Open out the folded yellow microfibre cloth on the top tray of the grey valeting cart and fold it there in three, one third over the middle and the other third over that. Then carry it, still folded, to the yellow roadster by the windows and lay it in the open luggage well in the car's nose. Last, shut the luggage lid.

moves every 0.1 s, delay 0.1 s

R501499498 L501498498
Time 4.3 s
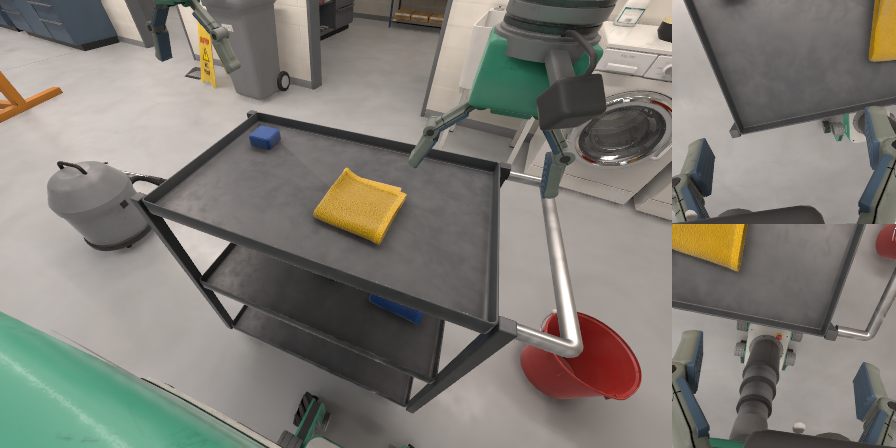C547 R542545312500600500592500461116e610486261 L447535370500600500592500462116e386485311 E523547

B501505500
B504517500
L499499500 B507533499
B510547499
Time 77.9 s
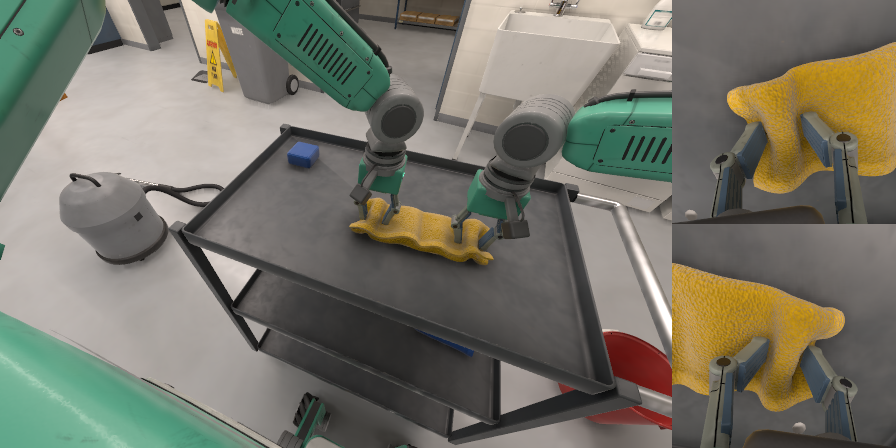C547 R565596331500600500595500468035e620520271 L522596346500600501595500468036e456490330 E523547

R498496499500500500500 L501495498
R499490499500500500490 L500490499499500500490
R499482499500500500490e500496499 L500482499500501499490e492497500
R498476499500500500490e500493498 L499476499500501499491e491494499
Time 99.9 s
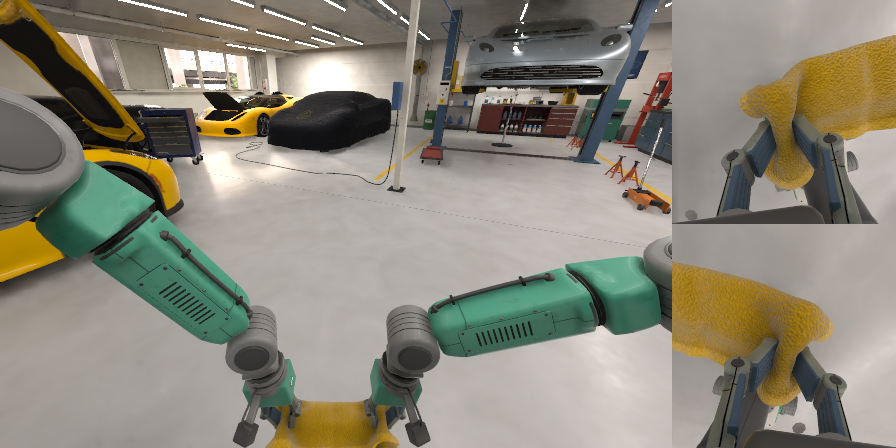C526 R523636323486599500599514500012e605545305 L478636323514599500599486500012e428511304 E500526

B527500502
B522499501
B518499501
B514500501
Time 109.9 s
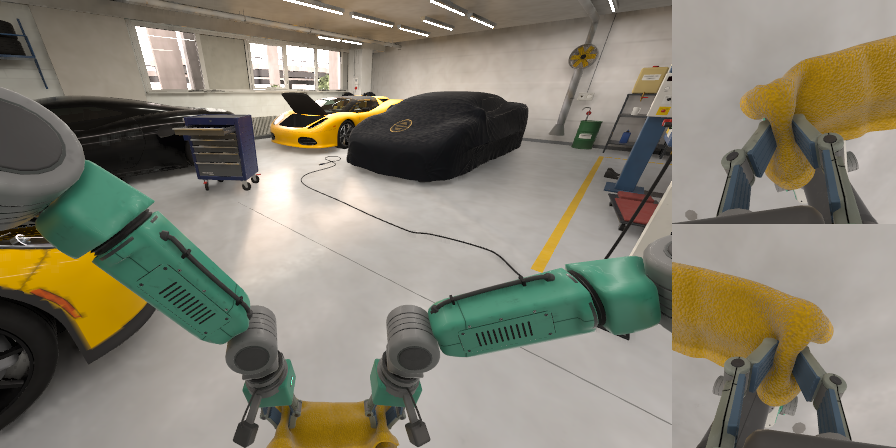C526 R523636324486599500599514500012e605545303 L478636323514599500599486500012e428511302 E500526

B576500506
B575500506
B574500506
B572500506
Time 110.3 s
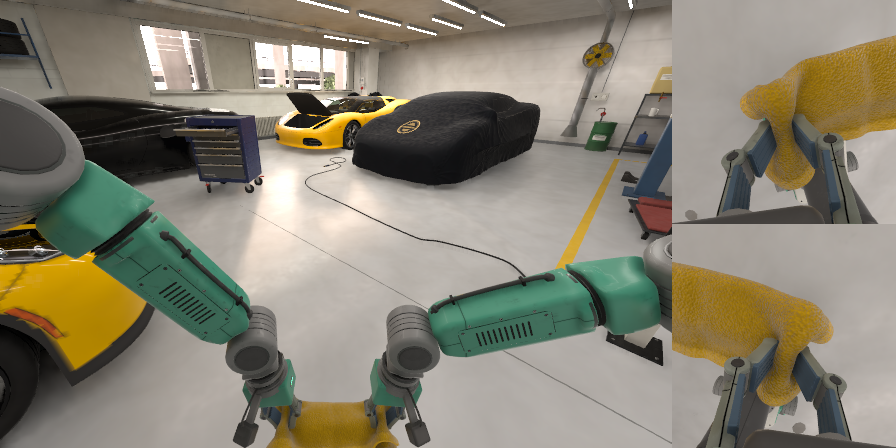C526 R523636323486599500599514500012e605545303 L478636323514599500599486500012e428511302 E500526

B570500506
B568500506
B565500506
B563500505
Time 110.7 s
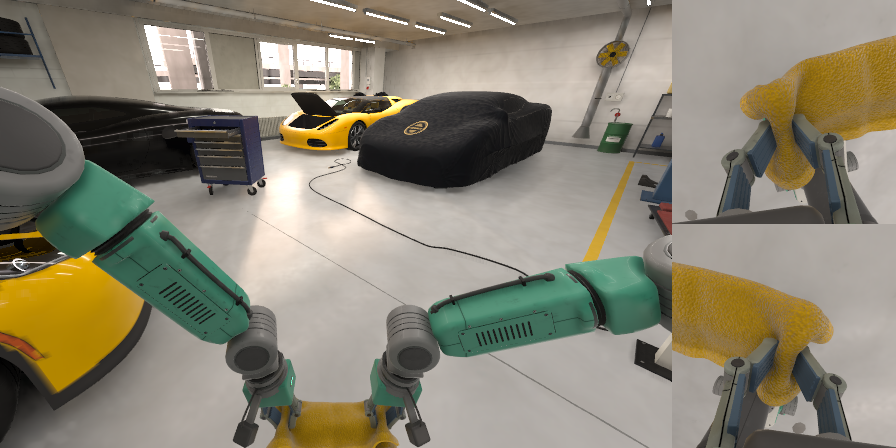C526 R523636324486599500599514500012e605545304 L478636323514599500599486500012e428511303 E500526

B560500505
B557500505
B554500505
B551500504
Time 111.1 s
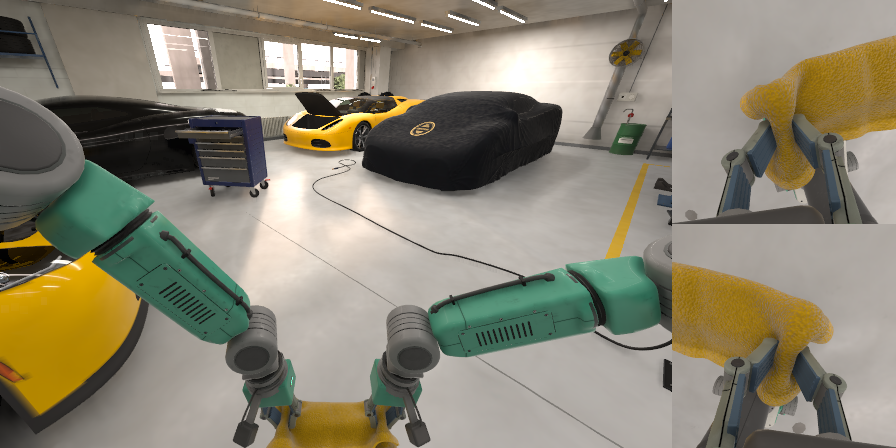C526 R523636323486599500599514500012e605545304 L478636323514599500599486500012e428511303 E500526

B547500504
B543500503
B540500503
B537500503
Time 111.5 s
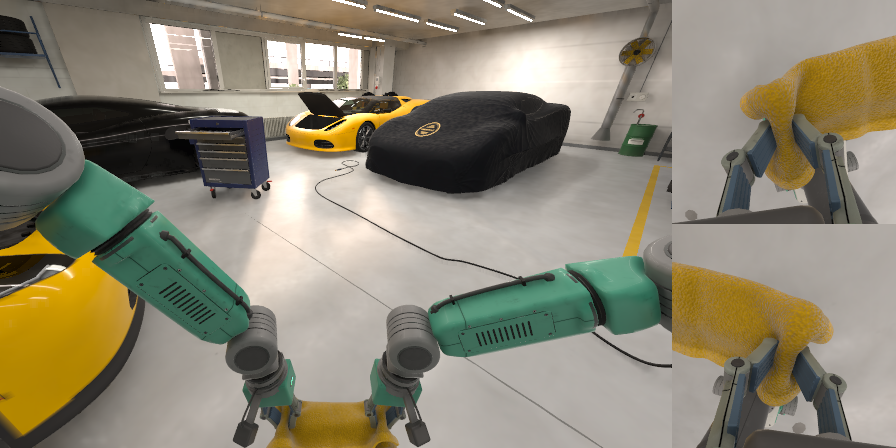C526 R523636323486599500599514500012e605545305 L478636323514599500599486500012e428511304 E500526

B533500503
B529500503
B525500502
B521500502
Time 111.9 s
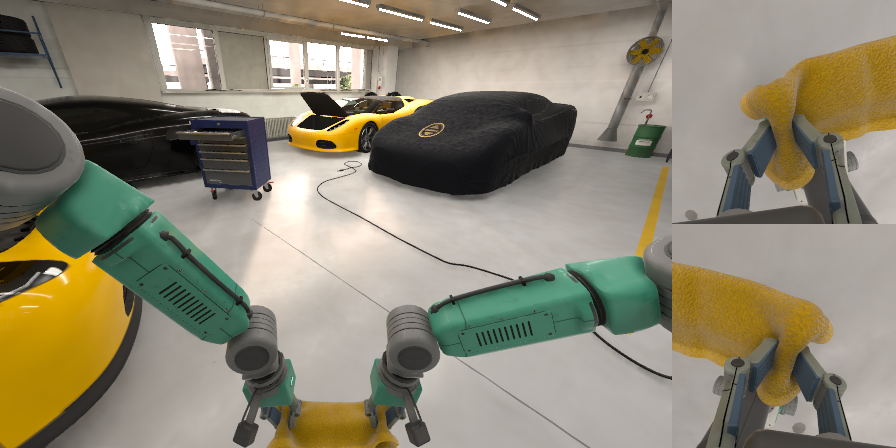C526 R523636323486599500599514500012e605545306 L478636323514599500599486500012e428511305 E500526

B516500501
B512500501
B508500501
B505500501
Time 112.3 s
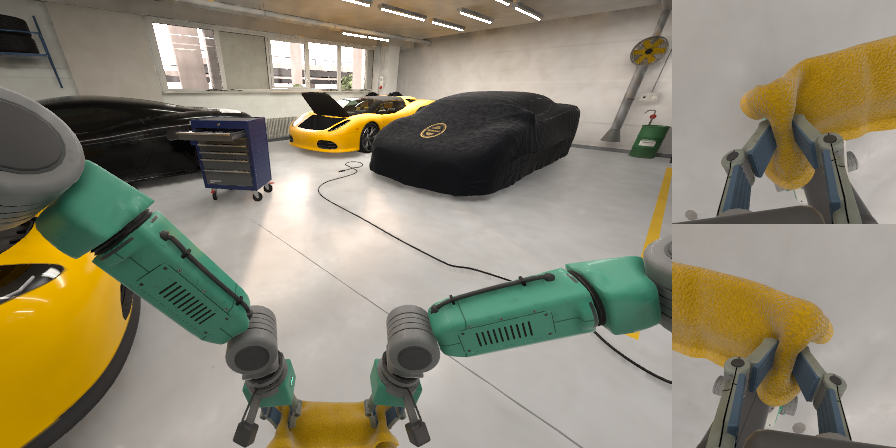C526 R523636323486599500599514500012e605545307 L478636323514599500599486500012e428511305 E500526

hold
B504500500
B508500501
B513500501
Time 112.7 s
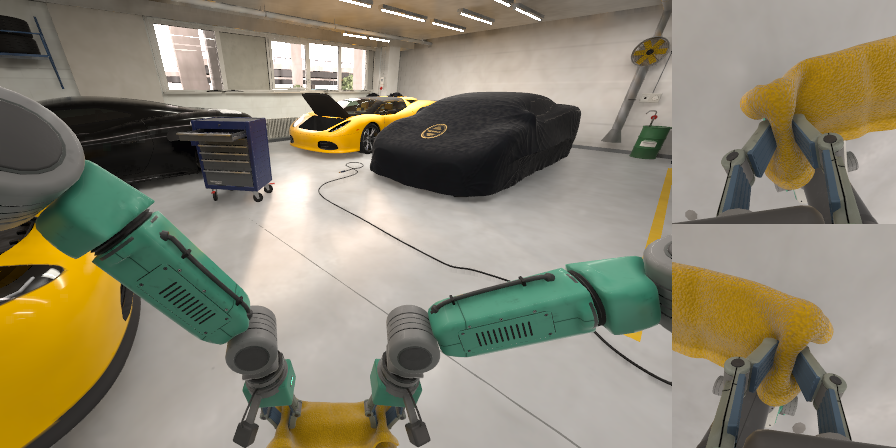C526 R523636324486599500599514500012e605545308 L478636323514599500599486500012e428511306 E500526

B517500502
B521500502
B525500503
B529500504
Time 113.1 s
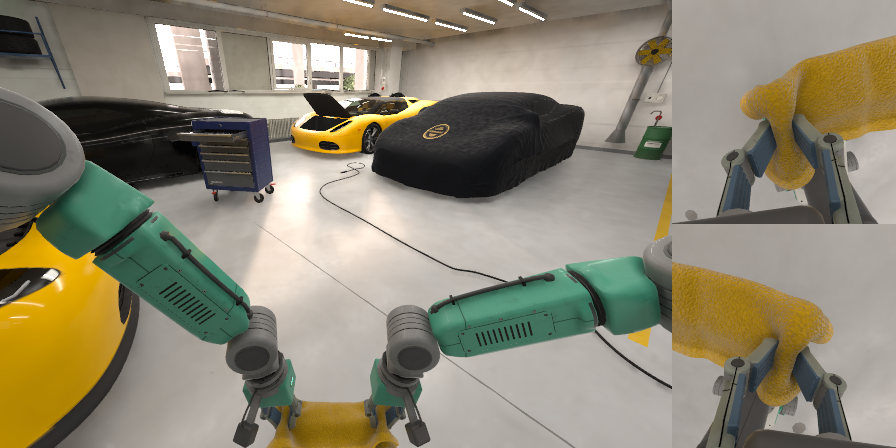C526 R523636324486599500599514500012e605545306 L478636323514599500599486500012e428511305 E500526

B533500504
B536500504
B540500505
B543500506
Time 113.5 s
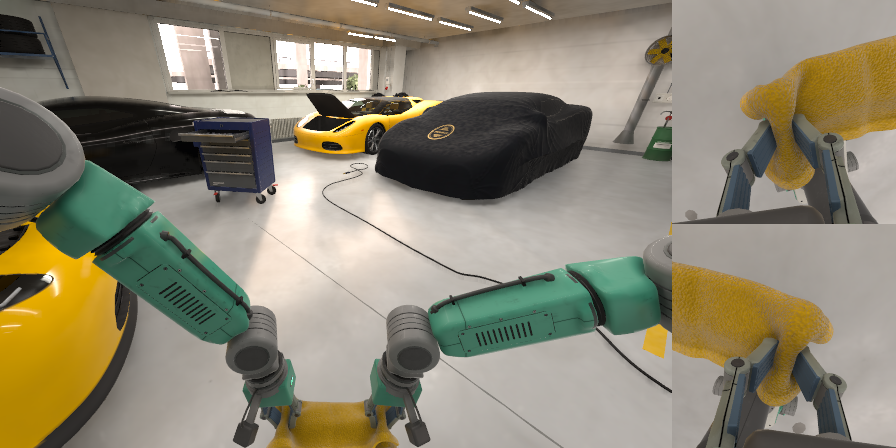C526 R523636324486599500599514500012e605545305 L478636323514599500599486500012e428511304 E500526

B547500506
B550500506
B554500506
B557500507
